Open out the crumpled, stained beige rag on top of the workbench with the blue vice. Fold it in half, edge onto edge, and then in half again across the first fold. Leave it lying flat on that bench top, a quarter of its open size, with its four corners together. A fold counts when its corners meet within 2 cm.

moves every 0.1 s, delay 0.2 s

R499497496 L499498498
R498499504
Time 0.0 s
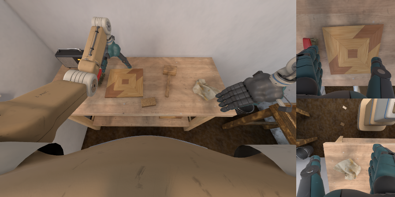C562 R622620306499600499400499502156t500404681i543593684m514593684r486593684l457593684e648532229 L441634391500600499600500498156t500597680i543407683m514407683r486407683l457407683e431583310

R496503515
R494506523501500499500
R491508529
R489510537501500499500
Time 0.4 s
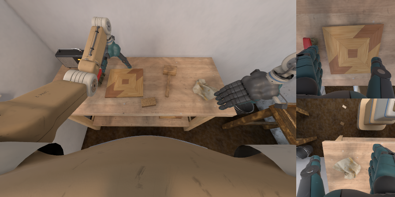C562 R622622311499600500400499502156t500404681i543593684m514593684r486593684l457593684e647545231 L441634391500600499600500498156t500597680i543407683m514407683r486407683l457407683e431583310

R486512543502500499500
R485512544503500498500
R486511544504500497500
R487512543505500497500
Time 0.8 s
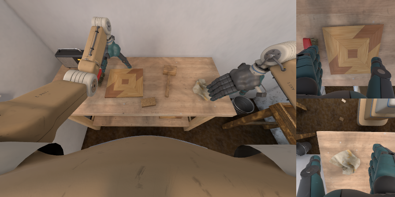C562 R617627328500600502400500502156t500404681i543593684m514593684r486593684l457593684e636576245 L441634391500600499600500498156t500597680i543407683m514407683r486407683l457407683e431583310

R489509534505500497500
R494504517
hold
hold
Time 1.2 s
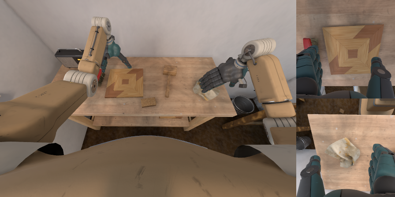C562 R613632345503600507400503502156t500404681i543593684m514593684r486593684l457593684e622591260 L441634391500600499600500498156t500597680i543407683m514407683r486407683l457407683e431583309

hold
hold
hold
R498496499
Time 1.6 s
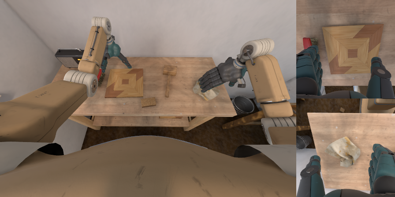C562 R613632345504600507400504502156t500404681i543593684m514593684r486593684l457593684e621591261 L441634391500600499600500498156t500597680i543407683m514407683r486407683l457407683e431583310

hold
hold
hold
L499499498
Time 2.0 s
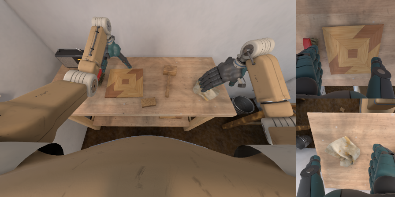C562 R613632345504600508400504502156t500404681i543593684m514593684r486593684l457593684e621591261 L441634391500600499600500498156t500597680i543407683m514407683r486407683l457407683e431583309

R500499500500501500500t500502500i500498500m500498500r500498500l500498500
R503503507500507501500t500507500i500492500m500492500r500492500l500492500
R508508515499515502500t500511500i500488500m500488500r500488500l500488500
R510511519498518502500t500511500i500489500m500489500r500489500l500489500
R511512519497519502500t500510499i500489500m500489500r500489500l500489500
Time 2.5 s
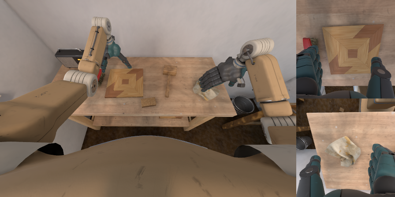C562 R614633347503600507400503506156t500406681i543590684m514590684r486590684l457590684e620591263 L441634391500600499600500498156t500597680i543407683m514407683r486407683l457407683e431583310

R511511518498519502500t500509499i500489500m500489500r500489500l500489500
R511511519498519501500t500510499i500490499m500490499r500490499l500490499
R510511518499518501500t500510499i500490499m500490499r500490499l500490499
R509511518500518500500t500511500i500489500m500489500r500489500l500489500
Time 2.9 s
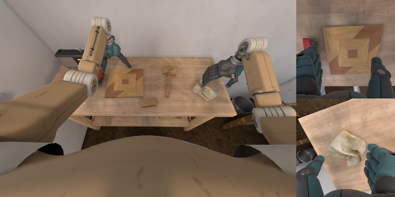C562 R619639355501600502406500534131t500419681i543575684m514575684r486575684l457575684e615590272 L441634391500600499600500498156t500597680i543407683m514407683r486407683l457407683e431583309

R511511519501519499500t500511500i500495500m500495500r500495500l500495500
R511511519501519500500t500505500i500494500m500494500r500494500l500494500
R510512518501518500500t500504500
R509514516501517499500t500504500
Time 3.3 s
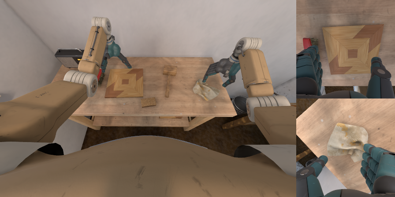C562 R624645364500600500419500559108t500430681i543564684m514564684r486564684l457564684e611587282 L441634390500600499600500498156t500597680i543407683m514407683r486407683l457407683e431583309

R506517511501513499500t500502500i500499500m500499500r500499500l500499500
R504520507502508499500t500509500i500496500m500496500r500496500l500496500
R502523502502504499500t500503500i500499500m500499500r500499500l500499500
R500524499t500506500i500498500m500498500r500498500l500498500
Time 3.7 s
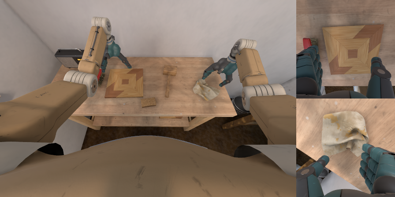C562 R628652372499600499436500577101t500434681i543561683m514561683r486561683l457561683e606582291 L441634390500600499600500498156t500597680i543407683m514407683r486407683l457407683e431583309

R499525497501500500500t500499500i500501500m500501500r500501500l500501500
R499522497
R498513497
Ri500501500m500501500r500501500l500501500
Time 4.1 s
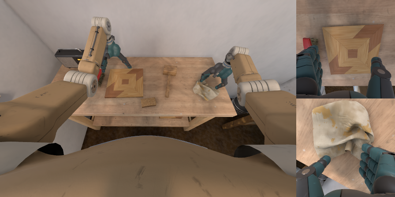C562 R629664373499600500439499579095t500438681i543559683m514559683r486559683l457559683e602580295 L441634390500600499600500498156t500597680i543407683m514407683r486407683l457407683e431583309

hold
Ri500501500
R498504493t500498500i500503500m500503500r500503500l500503500
R496503484501494500500t500492500i500510500m500508500r500508500l500508500
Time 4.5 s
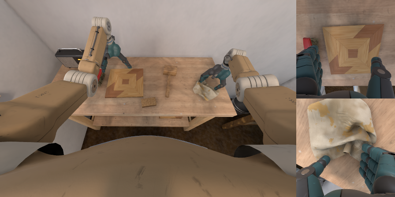C562 R629667374499600500439499579097t500437680i543559683m514559683r486559683l457559683e601578298 L442634391500600499600500498156t500597680i543407683m514407683r486407683l457407683e432583309

R494501472501488500500t500484500i500517500m500513500r500513500l500513500
R494501464501486500500t500482499i500518499m500511500r500511500l500511500
R494501463501485500500t500485499i500515499
R495501465501484500500t500489499
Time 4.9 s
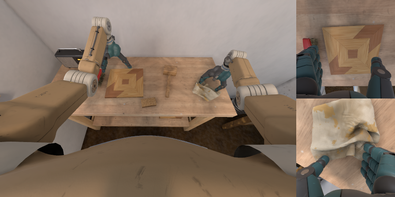C562 R628667369499600501432499574110t500431681i543567683m514567683r486567683l457567683e604586289 L442635390500600499600500498156t500597680i543407683m514407683r486407683l457407683e431583309

R496501466500485500500
R496502467499485500500t500502500i500501500m500498500r500498500l500498500
R496502466499485500500t500512502i500496501m500495501r500495501l500495501
R497502466499485500500t500520502i500492501m500492501r500492501l500492501
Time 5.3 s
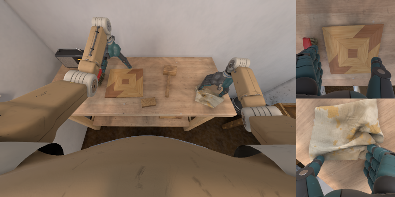C562 R626667356499600503417498556132t500417680i543575683m514575683r486575683l457575683e610596272 L441634391500600499600500498156t500597680i543407683m514407683r486407683l457407683e431583310

R497502465499486500500t500524502i500490501m500490501r500490501l500490501
R497503464499487500500t500517502
R497503465499487500500t500509500i500494500m500494500r500494500l500494500
R497504465499487500500t500503500i500495500m500495500r500495500l500495500
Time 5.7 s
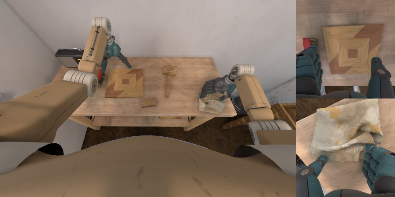C562 R625666343499600502407499536113t500431681i543569684m514569684r486569684l457569684e615599258 L442634391500600499600500498156t500597680i543407683m514407683r486407683l457407683e431583310

R497503465499487500500t500500499
R497503464499487500500i500496500m500496500r500496500l500496500
R498502466499488500500t500499499
R498502477500492500500t500499499
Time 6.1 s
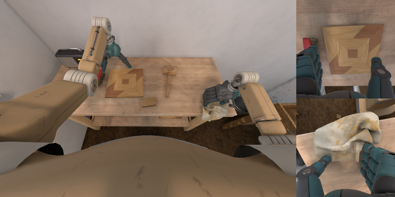C562 R624666329499600502401499517099t500438682i543563684m514563684r486563684l457563684e619599245 L442634391500600499600500498156t500597680i543407683m514407683r486407683l457407683e431583310

R499502489500497500500i500498500m500498500r500498500l500498500
hold
Ri500498500m500498500r500498500l500498500
hold
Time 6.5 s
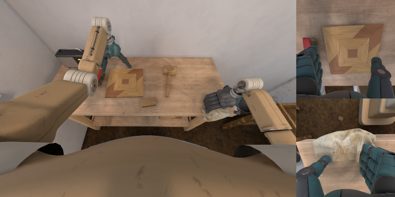C562 R623666321498600501400498505098t500437680i543561684m514561684r486561684l457561684e622597237 L442634391500600499600500498156t500597680i543407683m514407683r486407683l457407683e431583310

hold
hold
hold
Rm500498500r500498500l500498500
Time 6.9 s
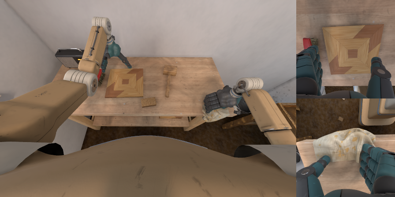C562 R623666321498600501400498505098t500437680i543561684m514561684r486561684l457561684e622597237 L442634391500600499600500498156t500597680i543407683m514407683r486407683l457407683e431583310

hold
Ri500498500
R499501499
R500501510
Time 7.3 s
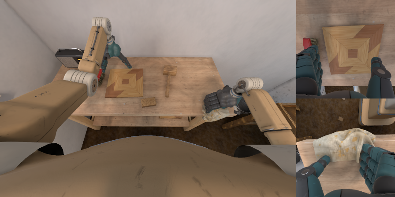C562 R623666321498600501400498505098t500437680i543561683m514561683r486561683l457561683e622597237 L442634391500600499600500498156t500597680i543407683m514407683r486407683l457407683e431583310

R500500523
R499500530
R498499531m500499500r500499500l500499500
R498499531501499499500
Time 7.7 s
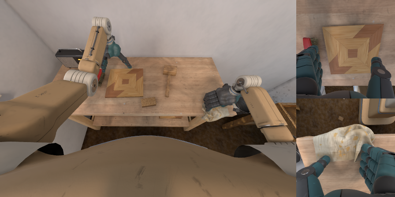C562 R623667326498600500400498506097t500437680i543560683m514560683r486560683l457560683e620598243 L442634391500600499600500498156t500597680i543407683m514407683r486407683l457407683e431583311

R499499530i500499500
R499498529
R499498529m500499500r500499500l500499500
R499499530
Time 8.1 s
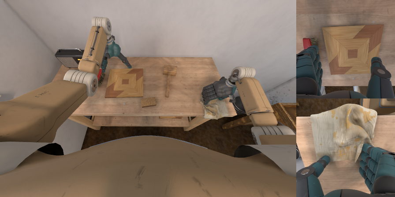C562 R624667340499600500400499505097t500437680i543559683m514559683r486559683l457559683e615599257 L441634391500600499600500498156t500597680i543407683m514407683r486407683l457407683e431583310

R499499530
R499498530500499499500t500501500
R499498527i500499500
R498498516
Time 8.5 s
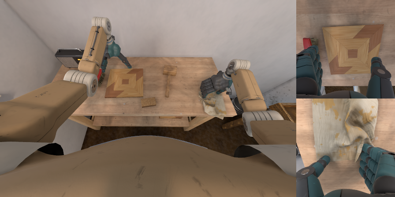C562 R624667354499600500400499505096t500437680i543559683m514559683r486559683l457559683e610596271 L441634391500600499600500498156t500597680i543407683m514407683r486407683l457407683e431583310

R499498503
Rm500499500r500499500l500499500
hold
hold
